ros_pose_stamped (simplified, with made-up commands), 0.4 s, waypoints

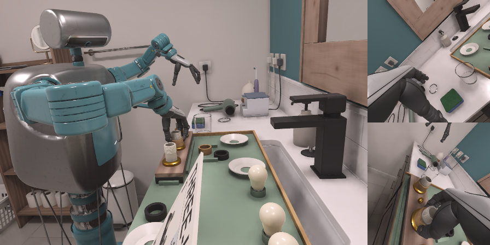R 424 -62 82, 0 0 -100, 55 84 0, 40, tips 15 18 124, 24 73 125, 6 73 125. L 428 333 227, 0 0 -100, -100 0 0, 96, tips 15 12 123, 21 -106 124, 4 -106 125. Base. Camera 567 -836 368, -14 95 -28, 99 11 -9
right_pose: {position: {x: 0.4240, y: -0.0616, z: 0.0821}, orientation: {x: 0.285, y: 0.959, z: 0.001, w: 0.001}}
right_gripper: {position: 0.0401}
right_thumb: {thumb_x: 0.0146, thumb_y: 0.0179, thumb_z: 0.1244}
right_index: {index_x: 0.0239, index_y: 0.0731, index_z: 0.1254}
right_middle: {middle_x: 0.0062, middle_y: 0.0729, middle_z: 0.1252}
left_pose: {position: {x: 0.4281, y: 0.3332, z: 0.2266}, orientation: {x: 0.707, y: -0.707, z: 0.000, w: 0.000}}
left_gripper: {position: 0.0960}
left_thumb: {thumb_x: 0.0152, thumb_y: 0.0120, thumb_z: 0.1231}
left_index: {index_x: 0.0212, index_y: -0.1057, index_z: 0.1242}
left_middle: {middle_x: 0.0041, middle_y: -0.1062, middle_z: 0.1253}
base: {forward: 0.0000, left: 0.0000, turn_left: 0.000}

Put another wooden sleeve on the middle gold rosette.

right_pose: {position: {x: 0.4240, y: -0.0616, z: 0.0889}, orientation: {x: 0.281, y: 0.960, z: 0.001, w: 0.001}}
right_gripper: {position: 0.0445}
right_thumb: {thumb_x: 0.0144, thumb_y: 0.0155, thumb_z: 0.1245}
right_index: {index_x: 0.0242, index_y: 0.0751, index_z: 0.1254}
right_middle: {middle_x: 0.0062, middle_y: 0.0756, middle_z: 0.1255}
